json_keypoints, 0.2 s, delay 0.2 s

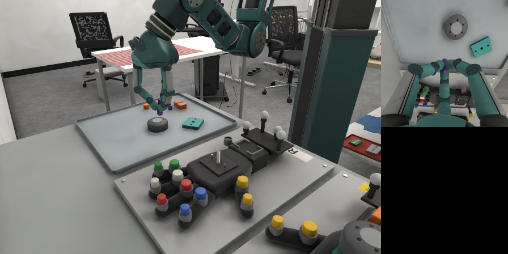R 354 308 102, 1 0 -100, -96 -29 -1, 3, tips 0 -9 152, 9 5 152, -8 4 152. Base. Camera 211 845 332, 12 -88 -47, -99 -12 -3
{"arm": {"points": [353.0, 308.3, 221.9, 364.7, 311.5, 102.0, 343.0, 304.9, 101.9], "thumb": [0.0, -9.3, 151.8], "index": [9.4, 5.4, 152.1], "middle": [-7.6, 4.4, 152.3]}, "base": [0.0, 0.0, 0.000]}

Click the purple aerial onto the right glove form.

{"arm": {"points": [260.3, 337.7, 231.9, 271.1, 341.8, 111.9, 248.7, 332.8, 111.9], "thumb": [0.0, 5.7, 143.9], "index": [-10.0, -5.7, 138.8], "middle": [11.4, -7.0, 138.3]}}
